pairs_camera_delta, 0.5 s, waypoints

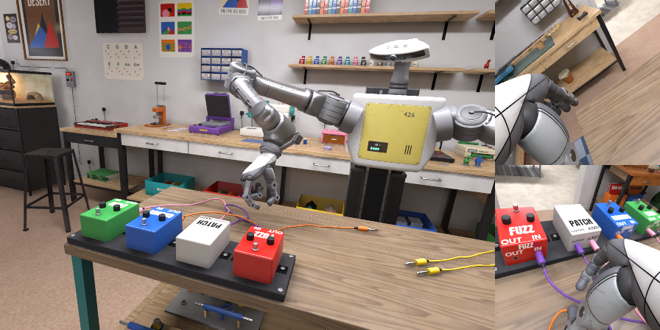R 45 113 766, 20 98 1, -89 18 -42, 12, tips 16 31 123, 18 71 124, 7 47 80, -11 43 71. L 763 -3 525, -5 96 26, 32 -23 92, 104, tips 9 10 133, 25 -112 135, 6 -113 135, -11 -113 131. Base. Camera 382, 5 -96 -26

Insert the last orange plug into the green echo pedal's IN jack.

R: position x=+146 y=+2 z=+21 rotation rx=-0.3 ry=-31.6 rz=-5.4 thumb thumb_x=+0 thumb_y=+0 thumb_z=+0 middle middle_x=+0 middle_y=+0 middle_z=+0 ring ring_x=+0 ring_y=+0 ring_z=+0 | L: position x=+0 y=+0 z=+0 rotation rx=+0.0 ry=+0.0 rz=+0.1 | base forward=+0 left=+0 turn_left=+0.0
